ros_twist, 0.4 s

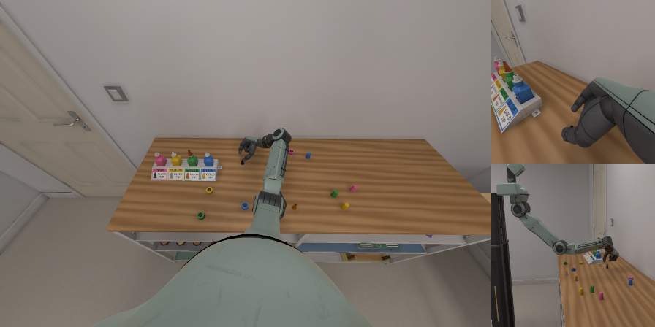R 735 74 71, -28 50 -82, 87 49 0, 24, tips 19 26 148, 20 86 149, 8 52 89, -13 48 80. Base. Head 5 50. Camera 106 6 758, 64 5 -77, 8 -100 0

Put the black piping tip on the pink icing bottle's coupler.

twist: {linear: {x: 0.001, y: 0.001, z: -0.005}, angular: {x: -0.63, y: -0.37, z: -0.01}}
gripper: {position: 0.024}
thumb: {thumb_x: 0.000, thumb_y: 0.000, thumb_z: 0.000}
index: {index_x: 0.000, index_y: 0.000, index_z: 0.000}
middle: {middle_x: 0.000, middle_y: 0.000, middle_z: 0.000}
ring: {ring_x: 0.000, ring_y: 0.000, ring_z: 0.000}
cmd_vel: {linear: {x: 0.000, y: 0.000}, angular: {z: 0.000}}
head: {pan: 0.00, tilt: 0.00}
